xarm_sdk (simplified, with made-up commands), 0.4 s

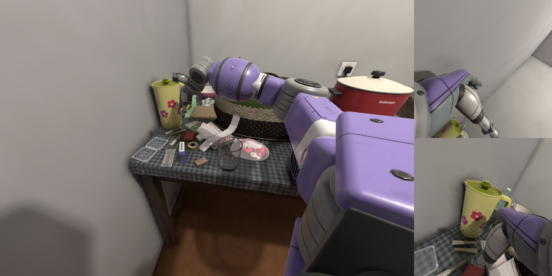R 607 -512 134, 23 15 -96, 76 -64 8, 44, tips 15 6 125, 15 86 125, 6 44 74, -10 40 66. L 455 -82 526, -9 -98 16, -95 4 -31, 96, tips 15 12 123, 21 -106 124, 4 -106 125, -13 -107 122. Camera 164 -72 408, 47 -67 -57, -82 -58 0
right.set_servo_cartesian([607.1, -511.6, 134.4, 175.1, -15.5, 51.3])
right.set_gripper_position(389)
right.move_thumb(15.3, 6.0, 124.6)
right.move_index(15.4, 85.8, 125.4)
right.move_middle(6.0, 43.9, 74.0)
right.move_ring(-10.1, 39.9, 66.2)
left.set_servo_cartesian([455.1, -82.4, 525.7, -62.4, -69.5, 148.7])
left.set_gripper_position(850)
left.move_thumb(15.0, 12.0, 123.1)
left.move_index(21.1, -105.6, 124.2)
left.move_middle(4.0, -106.2, 125.3)
left.move_ring(-12.6, -106.9, 121.5)

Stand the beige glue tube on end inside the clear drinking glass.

right.set_servo_cartesian([611.2, -491.1, 116.0, 172.2, 1.6, 53.9])
right.set_gripper_position(171)
right.move_thumb(15.2, 22.3, 124.7)
right.move_index(15.4, 65.7, 125.5)
right.move_middle(6.0, 43.9, 73.9)
right.move_ring(-10.1, 39.9, 66.1)
left.set_servo_cartesian([455.3, -82.3, 525.7, -62.3, -69.5, 148.6])
